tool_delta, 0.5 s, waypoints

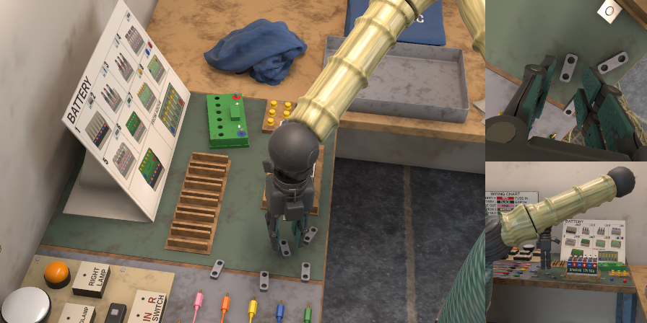R 102 1074 892, 0 100 1, 99 0 17, 34. Camera 1133, 1 70 71, 100 -2 0

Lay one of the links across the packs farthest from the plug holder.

R504502537500500500488
